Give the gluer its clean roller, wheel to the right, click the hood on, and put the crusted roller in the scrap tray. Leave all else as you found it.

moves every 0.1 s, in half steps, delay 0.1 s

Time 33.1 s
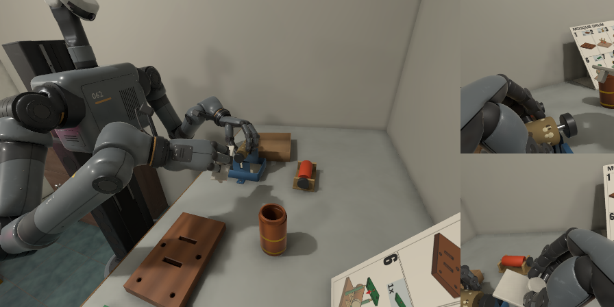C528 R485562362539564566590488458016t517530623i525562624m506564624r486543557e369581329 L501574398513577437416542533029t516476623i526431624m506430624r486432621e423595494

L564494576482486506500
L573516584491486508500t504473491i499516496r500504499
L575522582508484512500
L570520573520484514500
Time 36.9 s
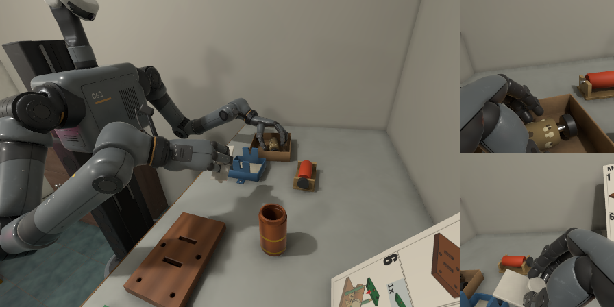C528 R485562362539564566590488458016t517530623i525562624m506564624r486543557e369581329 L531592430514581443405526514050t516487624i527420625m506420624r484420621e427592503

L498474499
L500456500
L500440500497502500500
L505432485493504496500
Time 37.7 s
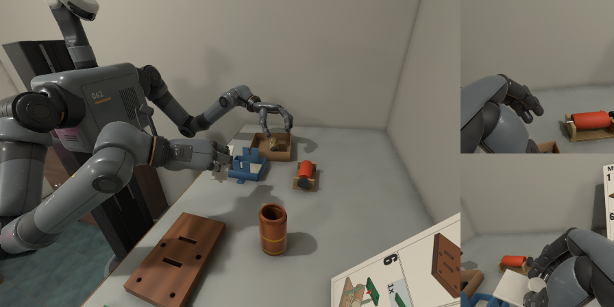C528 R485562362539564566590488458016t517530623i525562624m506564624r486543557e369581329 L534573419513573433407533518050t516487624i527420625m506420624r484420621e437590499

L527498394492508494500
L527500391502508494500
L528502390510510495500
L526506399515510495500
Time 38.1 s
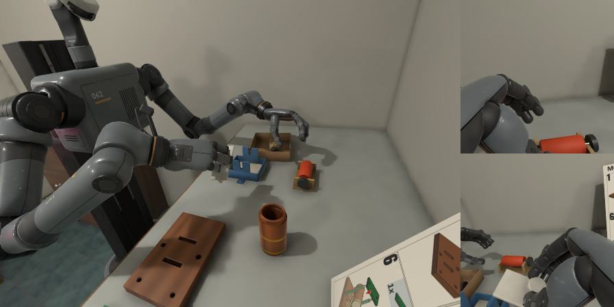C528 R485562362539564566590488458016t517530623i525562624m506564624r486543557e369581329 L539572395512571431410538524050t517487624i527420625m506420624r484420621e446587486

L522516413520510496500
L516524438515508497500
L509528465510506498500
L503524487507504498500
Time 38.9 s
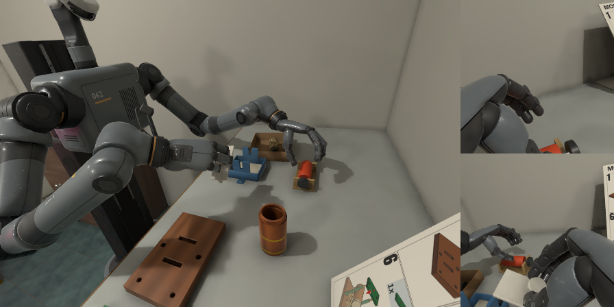C528 R485562362539564566590488458016t517530623i525562624m506564624r486543557e369581329 L544579378508580441414536537050t517487624i527420625m506420624r484420621e456579473

L499516502
L497532500
L497542500
L498542499
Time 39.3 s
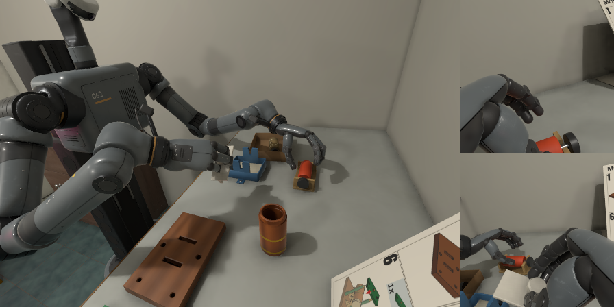C528 R485562362539564566590488458017t516530623i525562624m506564624r486543557e369581329 L543583378508580441414536537050t517487624i527420625m506420624r484420621e455580473

L500538500499502502500
L500530500
L499518502500500500500
hold
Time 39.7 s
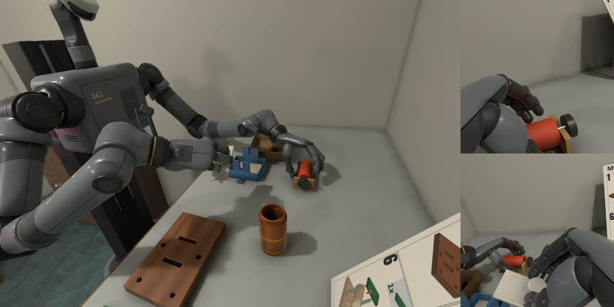C528 R485562362539564566590488458017t516530623i525562624m506564624r486543557e369581329 L543591378507580440414536537050t517487624i527420625m506420624r484420621e453582474

L500500500
hold
Lt500496500i500503500m500503500r500503500
Lt500491500i499508500m500508500r501509500
Lt500487500i499512500m500512500r501512500
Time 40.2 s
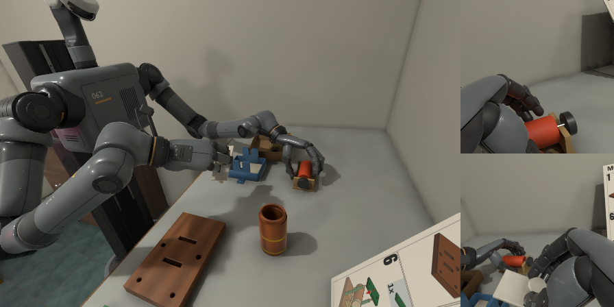C528 R485562362539564566590488458017t516530623i525562624m506564624r486543557e369581329 L543591378507580440414536537047t517485624i526422625m506421624r485421621e453582474

Lt500489500i499513500m500512500r501513500
Lt501500500i500502500m500499500r500505500
Lt501492498i500505498m500500499r500502499
Lt502481494i499510496m500503497r500499499
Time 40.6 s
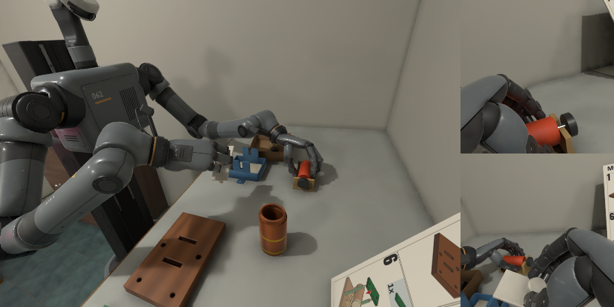C528 R485562362539564566590488458017t516530623i525562624m506564624r486543557e369581329 L544591378508580440414536537033t517478624i526429625m506428625r486432622e453582474

Lt502474491i499515495m500507497r500501499
L499496502t502476492r500504499
L499482502t503475492i499518495m500509498
L499466502498500499500
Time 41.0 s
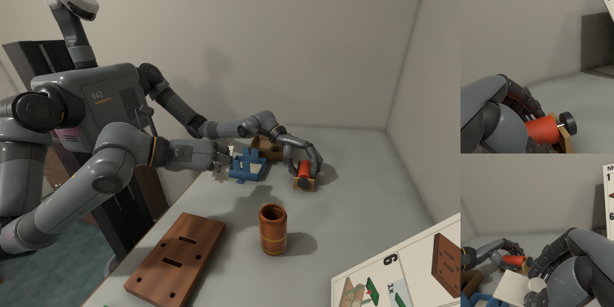C528 R485562362539564566590488458017t516530623i525562624m506564624r486543557e369581329 L543591378507580440414535537030t516475623i526429624m506428624r486432621e453582474

L492442503494500498500
L481432510490500497500i499517496
L452438522487500494500
Rt504527490m500484493 L425456533482500493500
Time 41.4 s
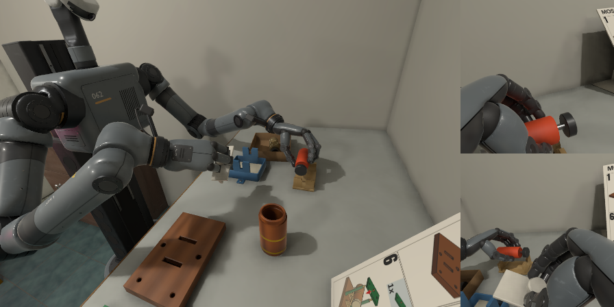C528 R485562362539564566590488458017t516530623i525562624m506564624r486543557e369581329 L538577380510575435415540534029t516475623i526430625m506429624r486433621e451584477

L408478540484500494500
L401494542487500497500
L401502542500500497500
L402502540511502499500
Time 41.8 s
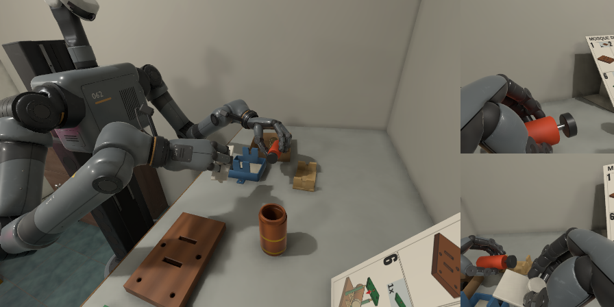C528 R485562362539564566590488458017t517530623i525562624m506564624r486543557e369581329 L518574389513570430416546530029t516475623i526430625m506429624r486433621e433593485

L412500532516502500500
L426500529516500500500
L445502521513500500500
L464502514507502501500
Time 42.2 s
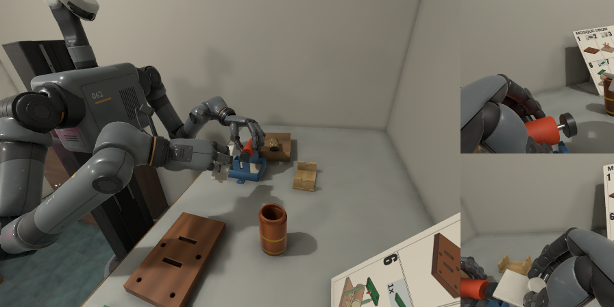C528 R485562362539564566590488458017t517530623i525562624m506564624r486543557e369581329 L503574396514576436416544534029t516475623i526430625m506429624r486433621e425596490

L482500506
hold
hold
L500500500
L500502500
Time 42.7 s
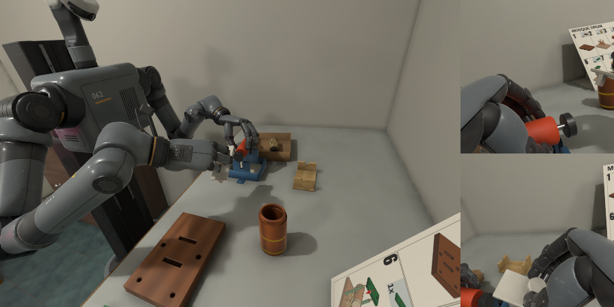C528 R485562362539564566590488458017t517530623i525562624m506564624r486543557e369581329 L500574397513577438417543535029t516475623i526430625m506429624r486433621e422596492

L502510501499502502500
L502520501495502503500
L502528501
L500530500
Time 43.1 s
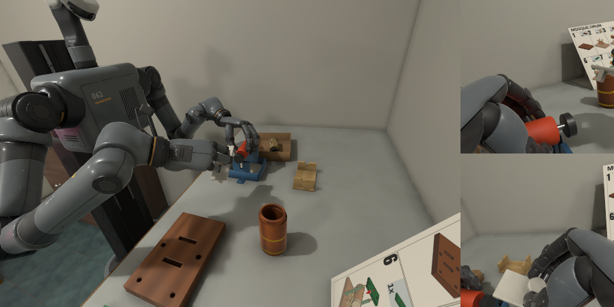C528 R485562362539564566590488458017t517530623i525562624m506564624r486543557e369581329 L500578397511576436416542535029t516475623i526430625m506429624r486433621e420596494

L500530500
L500532500
L499530502
L500526500
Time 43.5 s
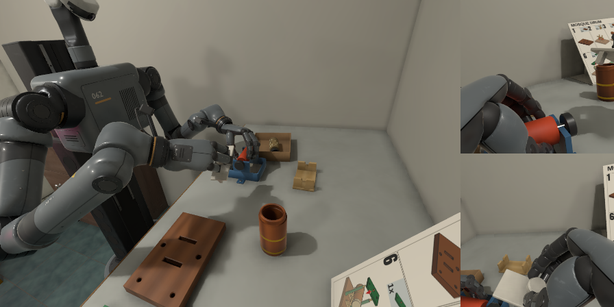C528 R485562362539564566590488458017t517530623i525562624m506564624r486543557e369581329 L500584397511576436416542535029t516475623i526430625m506430624r486433621e418597495

L500514500
hold
hold
Lt502480495i499513497m500506499
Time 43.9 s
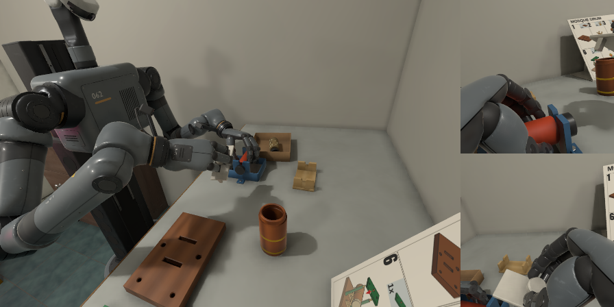C528 R485562362539564566590488458017t517530623i525562624m506564624r486543557e369581329 L500587397512576436416542535030t516475623i526430625m506429624r486433621e416597495

Lt501493499i500504500m500502500r500501500
Lt500501500i500499500m500499500r500499500
Lt500501500i500499500r500498500
Lt500502500i500498500m500498500r500498500
Lt500502500i500498500m500498500r500497500
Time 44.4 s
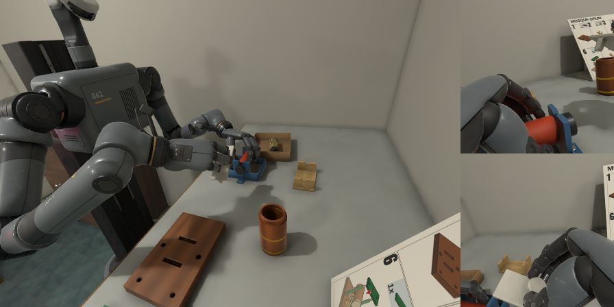C528 R485562362539564566590488458017t517530623i525562624m506564624r486543557e369581329 L500587397512576436416542535033t517477623i526427625m506428624r485431621e416597495

Lt500507500i500495500m500494500r499493500
Lt500509500i501492499m500492500r499490500
Li501494499m500495500
Li500497500
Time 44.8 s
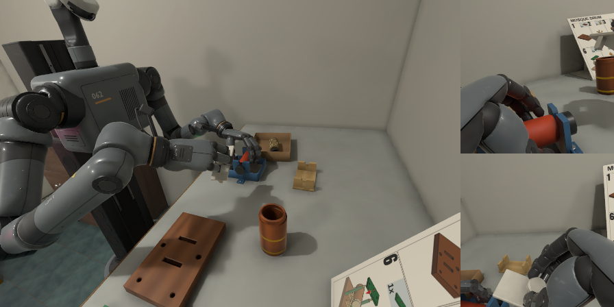C528 R485562362539564566590488458017t517530623i525562624m506564624r486543557e369581329 L500587397511576436416542535047t517484623i526421625m506421625r485423621e416597495

Lr500498500
hold
L500498500i500501500
L500484500
R502500501 L500464500
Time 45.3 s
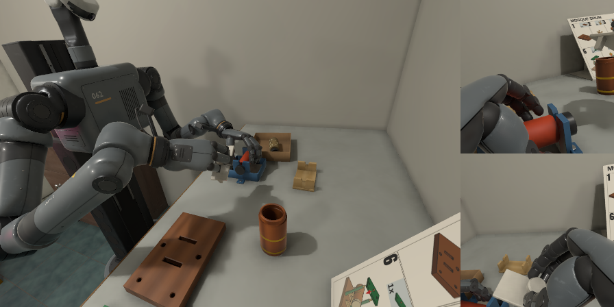C528 R485562362539564566590488458017t517530623i525562624m506564624r486543557e369581329 L500587397511576436416542535050t516487623i527420625m506420625r484420621e416597495

R507500514497502503500 L500446500
R512500529495502503500 L503434505497500500500
R521500549489502507500 L519432524494500498500
R529500567481504510500e569486493 L537436550490500497500
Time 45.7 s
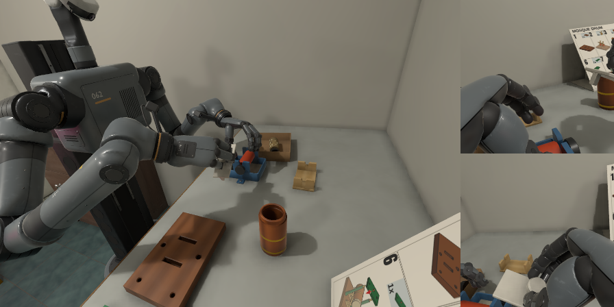C528 R488562368538568563590489458017t517530623i525562624m506564624r486543557e374580328 L502573399512574434417543534050t516487623i527420625m506420625r484420621e423596494

R536498584474506515500e600478496 L551458573490500497500
R542498596469506518500e624468506 L561482586490500497500
R543498600466508518500e635460521 L559494582490500497500
R542502596467508517500 L553498574491498498500
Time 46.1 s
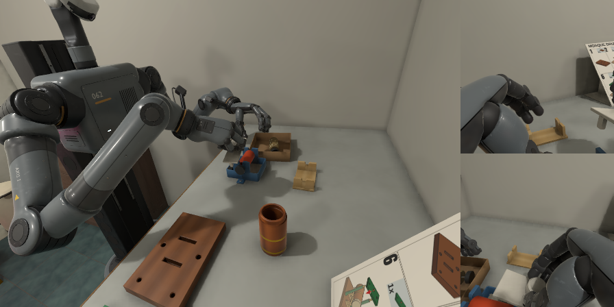C528 R495563385532582548590491457017t517530623i525562624m506564624r486543557e391576328 L512567413514570430418547531050t516487623i527420625m506420625r484420621e426593502

R535508582473506513500e610444525 L538500554494498498500
R526514565477504512500e586436516 L524500534
R516518537484504510500e556448508 L511500515
R507518516489502507500e529470503
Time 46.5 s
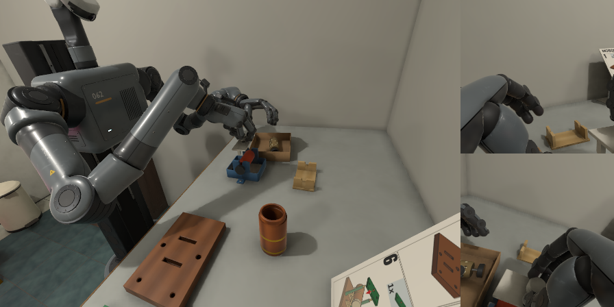C528 R502567401523593528589491454017t517530623i525562624m506564624r486543557e418561334 L520567424515567427418550529050t516487623i527420625m506420625r484420621e427589510

R500512506495500503500e510488501
R499504502
hold
hold
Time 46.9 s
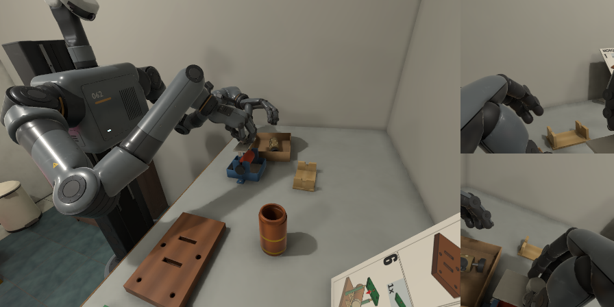C528 R502569402522594525589492454017t517530623i525562624m506564624r486543557e419560334 L520567423515567427418550529050t516487623i527420625m506420625r484420621e427589510

R500510500e498496493
R500520500498500499500e496494489
R500524500e493496489
R500524500e493494489
R500524500
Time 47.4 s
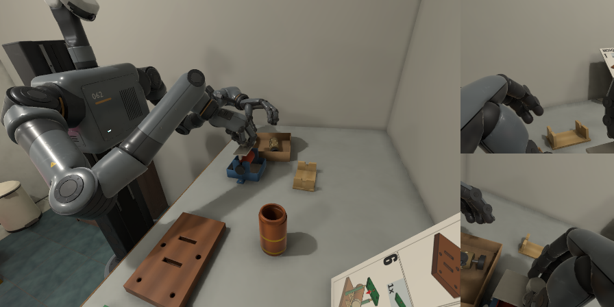C528 R502572402523594525589491454017t517530623i525562624m506564624r486543557e418559332 L520567423515567427418550529050t516487623i527420625m506420625r484420621e427590510

R500522500
R501522498
R501518498
R501518498
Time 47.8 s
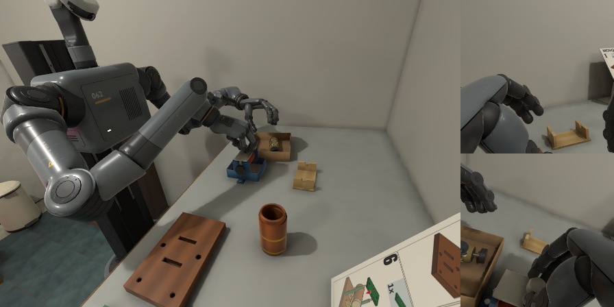C528 R502577402523594525589491455016t517530623i525562624m506564624r486543557e417559331 L520567424515567427418550529050t516487623i527420625m506420625r484420621e427589510

R501522498
R501522498t504528489
R501520498499500502500t504529488m500483492
R501514498t504530488i499485494
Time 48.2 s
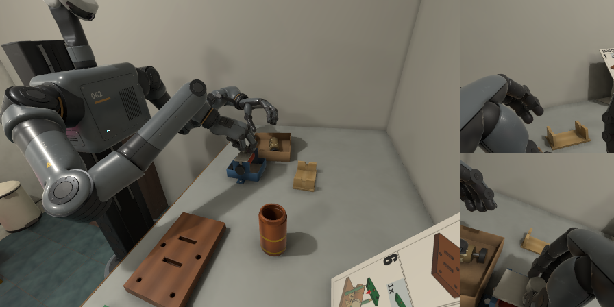C528 R502577402524594525589490455016t517530623i525562624m506564624r486543557e417560331 L520567424515567427418550529050t516487623i527420625m506420625r484420621e427589510

R501508498
R501502498t504531487i499484494m500482492
R501498498
hold
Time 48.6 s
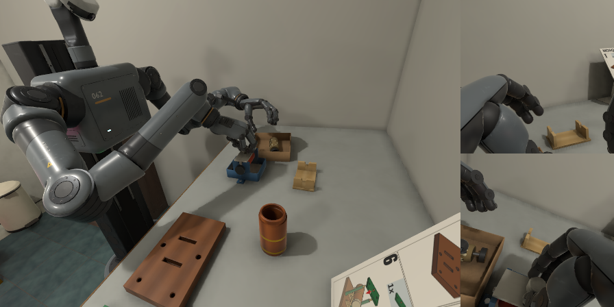C528 R502577402523594525589491455016t517530623i525562624m506564624r486543557e417559331 L520567424515567427418550529050t516487623i527420625m506420625r484420621e427590510

hold
Rt502516495i500492497m500491496
R501500498t501500500i500499500m500499500
Rt500499500i500501500m500501500
R500496500t500499500i500502500m500502500
R500484500t500499500i500502500m500502500
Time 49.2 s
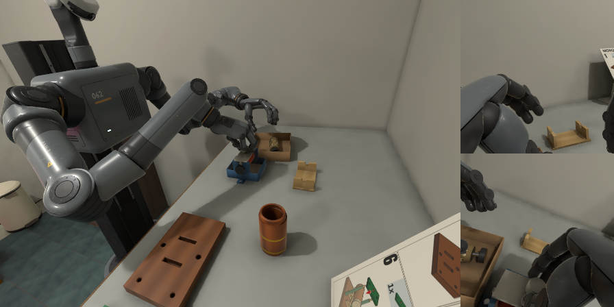C528 R502577402523594525589491455020t517527623i525563625m506565625r486543557e417559331 L520567424515567427418550529050t516487623i527420625m506420625r484420621e427589510

R501470498501500498500t500499500i500503500m500503500e504496501
R501454490510498495500t500492500i501509500m500508500r500499504e492500491
R498446477522496490500t500487500i501514500m500513500r500499505
R500448450530494483500t500483500i502517500m500516500r500499505
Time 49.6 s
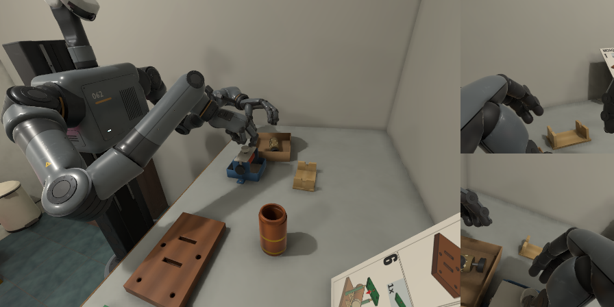C528 R503569400525592530589490455031t517523623i526570625m506571625r487542559e417558331 L520567424515567427418550529050t516487623i527420625m506420625r484420621e427590510

R501456425535492480500t500482500i502518500m500518500r500499505
R503468410538492480500t500483500i502517500m500517500r500499505e402530458
R505480405537492482500r500499504e406532472 L500500500
R506486413530494483500
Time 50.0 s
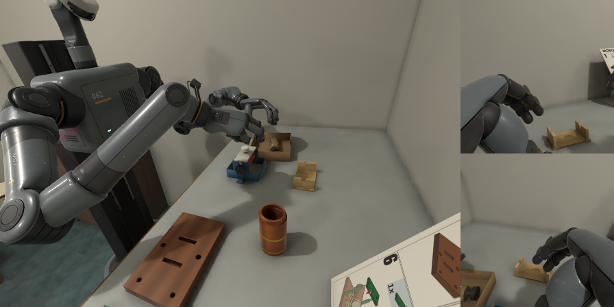C528 R503560385535577553590489457073t517502624i528592625m506592625r487541565e402562321 L520567423515567427418550529050t516487623i527420625m506420625r484420621e427590510

R506490429522496487500
R504494449515498492500
R503496466510498495500
R503498481
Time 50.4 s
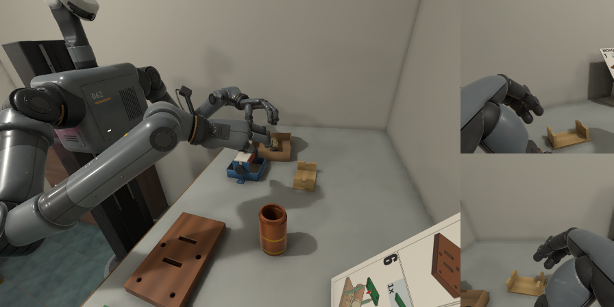C528 R505557371539565565590488458080t517498623i528595625m506595625r487540566e389565318 L520567424515567427418550529050t516487623i527420625m506420625r484420621e427590510

hold
R500500500
hold
hold
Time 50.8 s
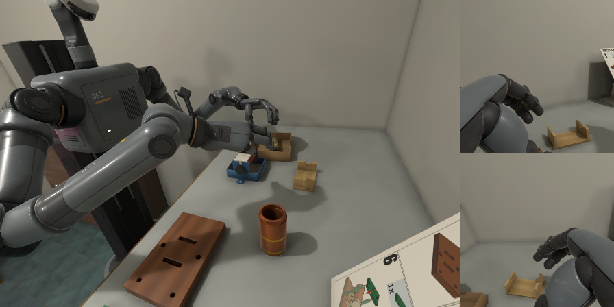C528 R505557370539564566590488458080t517498623i528595625m506595625r487540566e388565318 L520567424515567427418550529050t516487623i527420625m506420625r484420621e427590510

hold
hold
hold
hold
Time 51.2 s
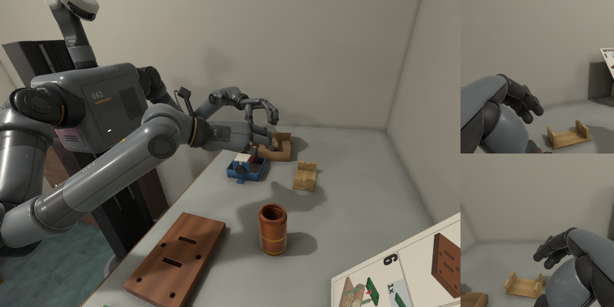C528 R505557370539564566590488458080t517498623i528595625m506595625r487540566e388565318 L520567424515567427418550529050t516487623i527420625m506420625r484420621e427590510

hold
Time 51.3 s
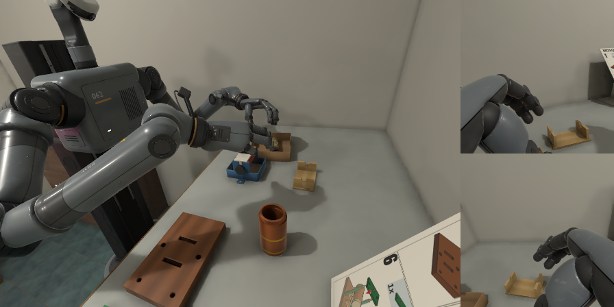C528 R505557370539564566590488458080t517498623i528595625m506595625r487540566e388565318 L520567424515567427418550529050t516487623i527420625m506420625r484420621e427590510

hold
hold
hold
hold
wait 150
done
